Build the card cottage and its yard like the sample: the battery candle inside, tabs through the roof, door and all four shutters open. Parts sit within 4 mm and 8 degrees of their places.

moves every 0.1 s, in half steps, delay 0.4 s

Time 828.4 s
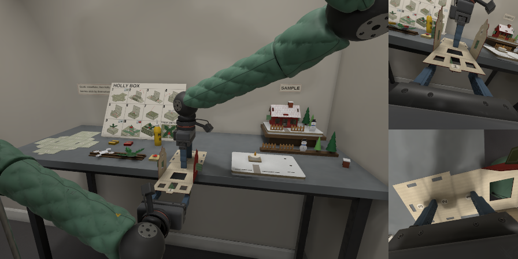C516 R492585429500600500481500402080e569474348 L484590388519508598598500481087e360542368

L492496468
L486496440
L486492438492500500500e492510480
L490484451481500502500
L497470465476500505500
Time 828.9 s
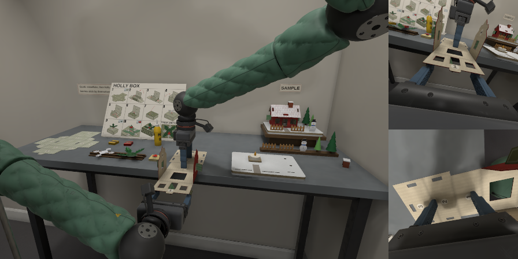C516 R492585429500600500481500402080e569474347 L483590386519509598598500481087e360543366

L504458472478500506500
L516438493485500501500e510494512
L525428515494500499460e522486525
L527440546500500500460e522482533
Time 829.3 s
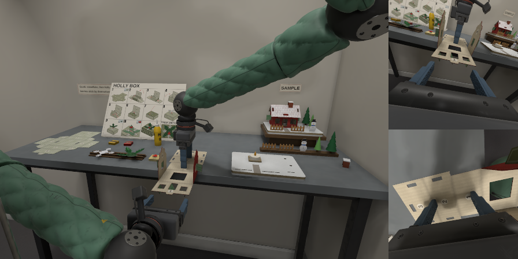C516 R492585429500600500481500402080e569474348 L482587375519520596598500481087e357545363

L524462564502500500460e517482536
L514482560500500500473e512484531
L507490544500500500500
L502494521
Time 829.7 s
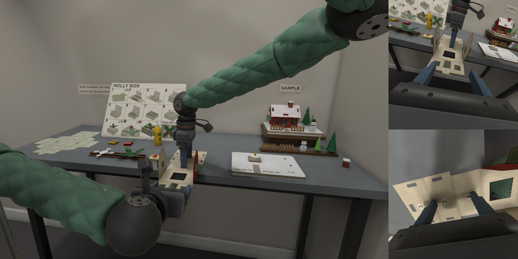C516 R492585429500600500481500402080e569474348 L486576376519526595598500481068e358544365

L499496506
hold
hold
hold
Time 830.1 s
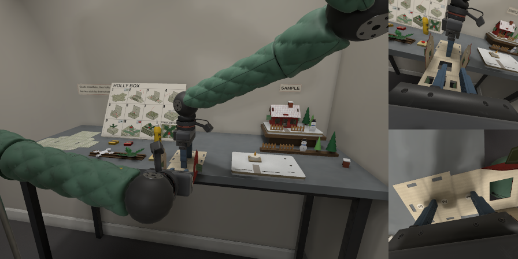C516 R492585429500600500481500402080e569474347 L489572388519526595598500481030e359541371

hold
L518510493
L536524493
L543532509e549498490
L540536533e545492501
L529528549e533488509
L514520554e520488514
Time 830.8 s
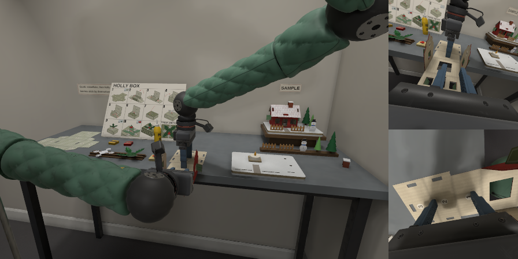C516 R492585429500600500481500402080e569474347 L492574387519526595598500481030e363541369

L507510548e511490517
L505506538e510492512
L502502521e509494506
Le508496502
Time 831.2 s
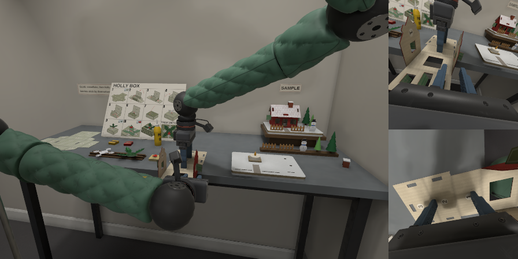C516 R492585429500600500481500402080e569474348 L499581394518526595598500481030e369539370

hold
L498496498500500500470
hold
hold
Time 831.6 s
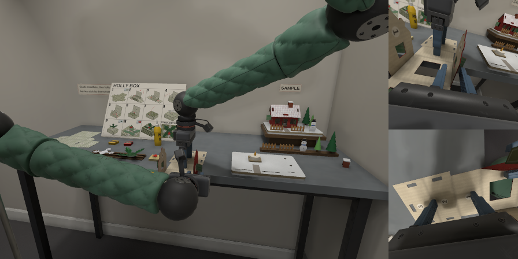C516 R492585429500600500481500402080e569474347 L500583401519526595598500481030e370538372

L498498500
hold
hold
R498490498502500502460
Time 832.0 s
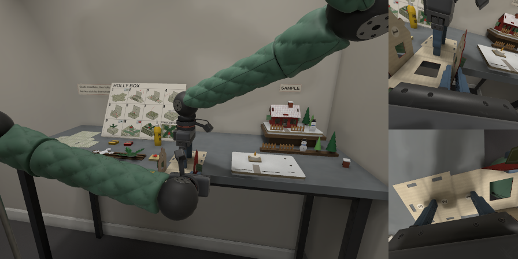C516 R492585429500600500481500402080e569474348 L500583401518526595598500481001e370538372

R502472502501500506460
R518466514504500519460
R532472525506500530460
R543478529507500536460
R543480531507500536500
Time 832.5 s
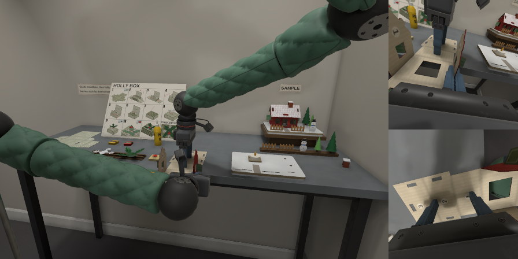C516 R493583430498600500481500402053e571473346 L500583401518526595598500481001e370538372

R546480534509500536500
R540482533509500536500e509504475 L497498504
R539486530507500536500 L500498518
R535490528507500536500 L505498534
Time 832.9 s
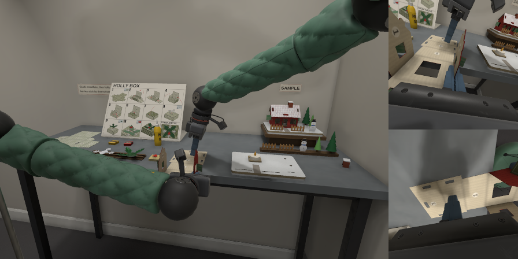C516 R500579435478597504481499402000e575471340 L500583401518526595598500481001e370538372

R532500523507500538500 L507498546
R529508518507500538500 L507498548e516484522
R522516515507500536500 L507498546
R518518514509502535500 L507498544
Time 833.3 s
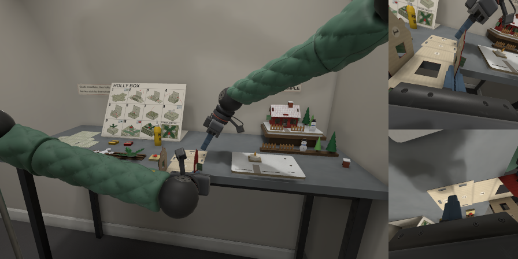C516 R509576442453588509481500402000e578471333 L501583404519526595598500481001e370538373

R514520511509502535500 L504496529509500498500
R515516507508500530500 L499494514517500495500
R505510503504500519500 L498490500526502495500
R495500503 L497490495527502495500e526492501
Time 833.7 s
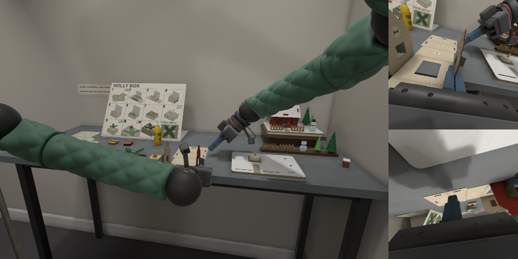C516 R515580446429569514481500402000e574482328 L503583415518526595598500481001e372535377

R460496508 L497492495519500496500
R434494515502498498500e479512533
R443488521511490496500 L498500500494500501500
R477476524518482493500 L498504500485500503500
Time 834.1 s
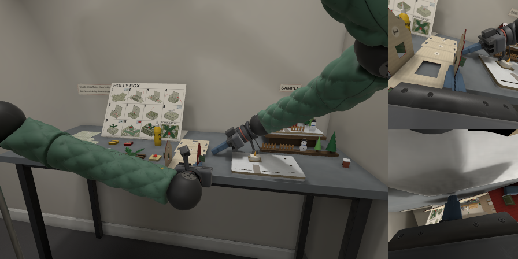C516 R518583448420557516481500402000e570489328 L503581417520512597598500480001e373534377

R493460507509476496500 L500506500481500504500
R494442489494470499500 L500506500479500504500
R491434464485468501500 L500506498481500502500
R484432448484470499500 L500506498485502503500
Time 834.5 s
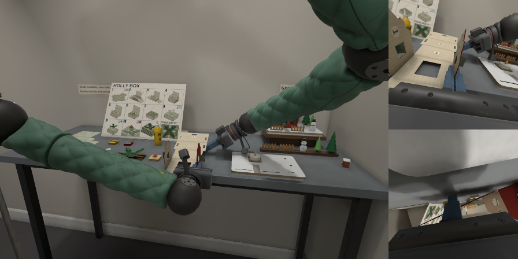C516 R508581451420558515485505401000e568490331 L503581417519510598598500481001e374534378

R482442439485484485500e527454499 L498506498
R481452441486496471500e535444491
R477466444487502465500e530448494
R471476453485504464500
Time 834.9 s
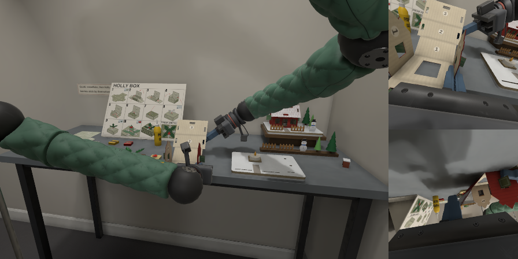C516 R506568446419559493509500400000e570483335 L504583417518525595598500481001e372535377

R468482459485506464500
R466486465485504464500
R465490470485504464500
R477494475485506464500
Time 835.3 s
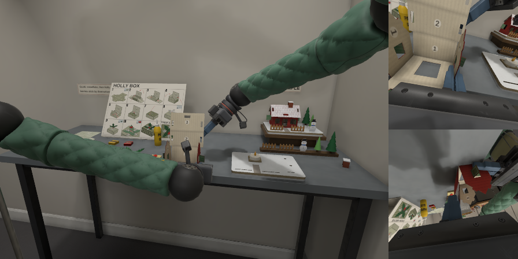C516 R504562436433573487509490401000e577474332 L503582418517525595598500482001e372535377

R482498478485506464500
R484498480485504462500
R483498482485504462500e476490556
R485500485485504464500e474490558
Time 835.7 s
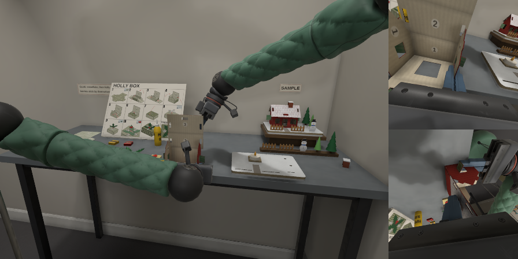C516 R498560429453586480501478402000e579467335 L503583417518525595598500481001e372535377

R488498489485504464500
R491498494486504467500
R493498496492502478500
hold
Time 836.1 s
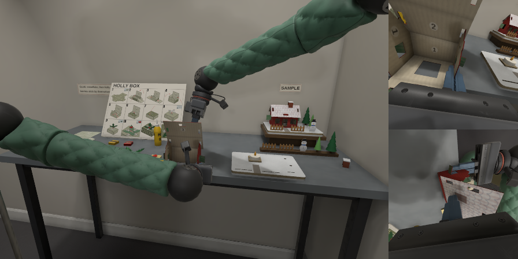C516 R495561425479593471489468406000e575463346 L503583417519525595598500481001e372535377

hold
hold
R497502493
R496504489
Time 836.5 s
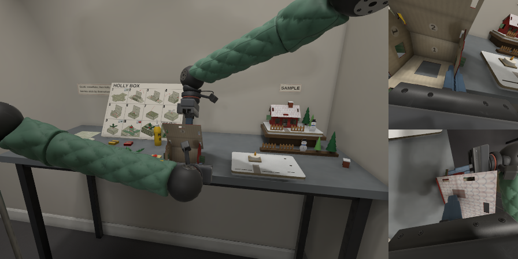C516 R494561425494594465482465408000e571463352 L503583417519525595598500481001e372535377

R495506485
R495506485
hold
hold
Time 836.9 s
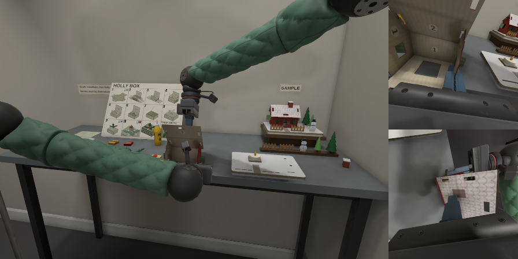C516 R494561424494594465482465408000e571463352 L504583417519525595598500481001e372535377

hold
R496482507
R493466517498500500540
R489458512498500500540
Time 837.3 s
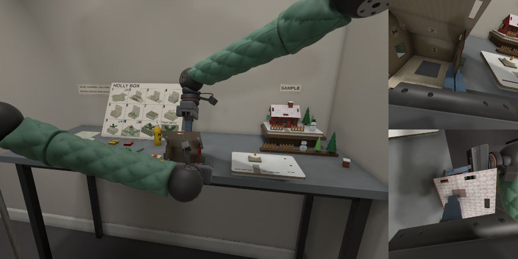C516 R493562422494594466482465408000e572463351 L504583417519525595598500481001e372535377

R486460499500500500540
R486474487500500500537 L498502498
R487486483
R491502486
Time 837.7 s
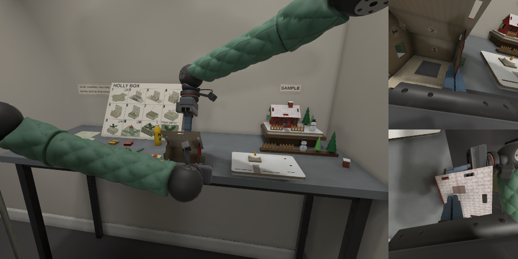C516 R493558424494593465482464408012e571463352 L504583417519525595598500481001e372535377

R496512491
R497524495e493510507
R496530497e490512510
R496534497e488516510
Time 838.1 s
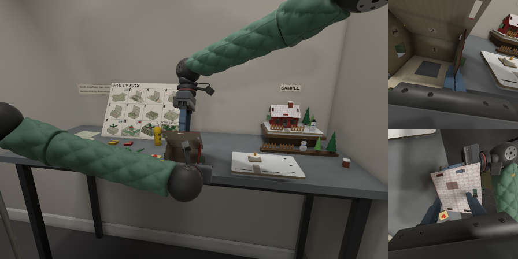C516 R491554422494593465482464408060e572461352 L504583417519525595598500480001e372535377

R498534498 L496502497498500500513
R497526493
R496516489 L497500493
R498506489 L493490472e502500498
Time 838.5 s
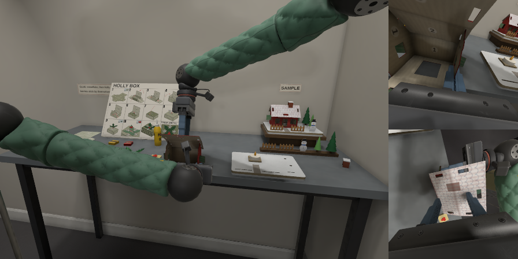C516 R490561421493593464482464409060e571463353 L504583417519525595598500480001e372535377

R497502493 L487478444498500500540e496506491
L478474426500500500540e489512483
L470482418500500500540e482516478
L453494421500500498538e470518478
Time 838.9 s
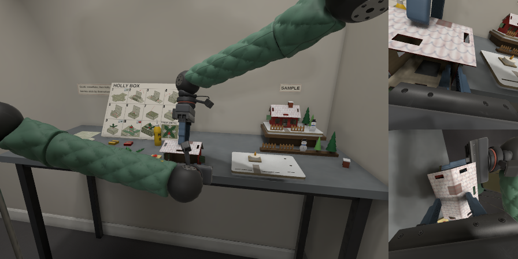C516 R490565420493593464482464409060e570465352 L504583416519526595598500480014e372535377

L439504428e458520477
L433524446502498500500e455518481
L439540461e463514482
L458550485e478510487
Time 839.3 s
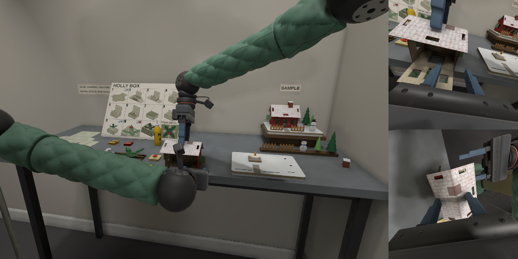C516 R490565420493593465482464408060e570465352 L497579399519526594598500480055e366539373

L481548504e498504491
L497530526500500500500e507498504
L504502540e509490516
L505470536e503488523
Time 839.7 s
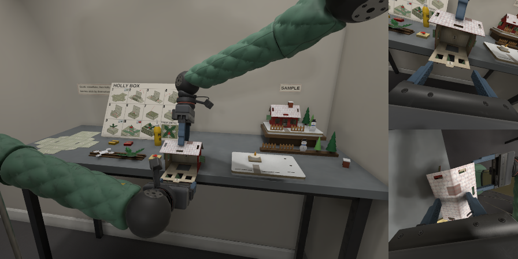C516 R490565420494593465482464408060e570465352 L485587391519526595598500481092e357542369

L502446523e499486526
L503438525e500486529
L505444534e504484529
L507460538e507484528
